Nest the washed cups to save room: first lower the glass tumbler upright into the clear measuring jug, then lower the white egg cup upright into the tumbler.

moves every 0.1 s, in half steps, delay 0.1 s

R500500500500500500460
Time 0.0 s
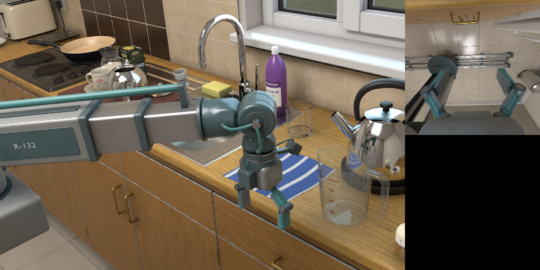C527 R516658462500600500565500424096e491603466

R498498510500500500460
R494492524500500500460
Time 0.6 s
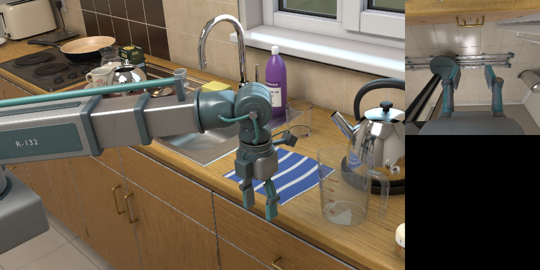C527 R514656470500600500565500424044e490601471

R507474608
R515474616
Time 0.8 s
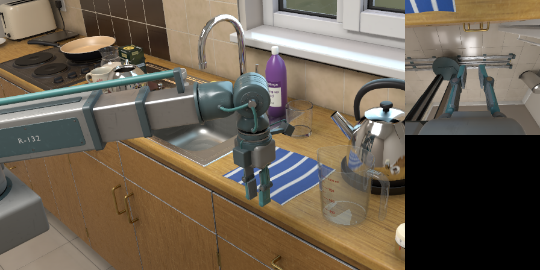C527 R514653480500600500565500424026e490598481

R523476622502500501500
R530476625
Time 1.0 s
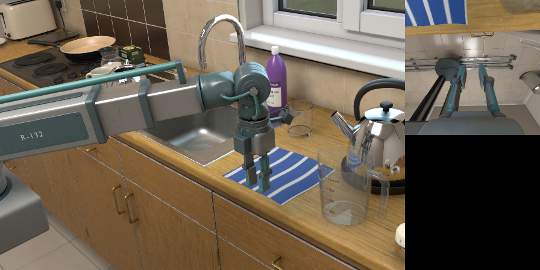C527 R515651488500600500565500424026e490597485

R538476626503500503500
R545478627
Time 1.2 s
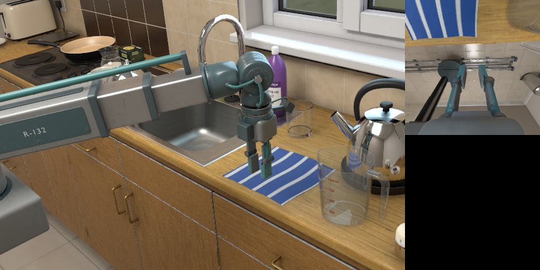C527 R519649501499600501565501424026e495595498

R549480627
R552482626504500502500
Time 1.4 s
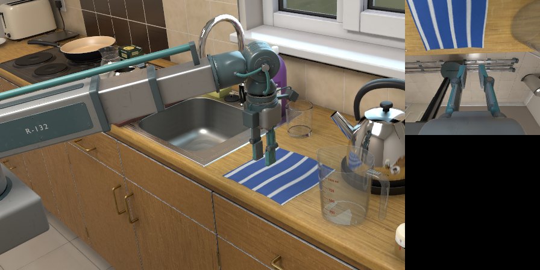C527 R522647509498600501565502424026e497594502

R554482624
R557482623
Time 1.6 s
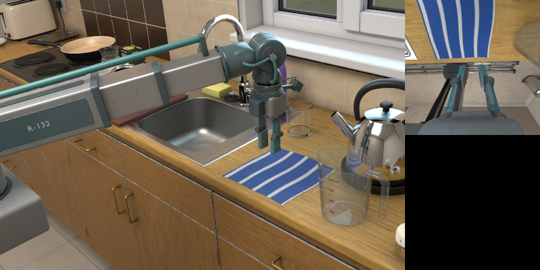C527 R526646519498600502565503424026e502592511

R562482623
R562484621502500501500
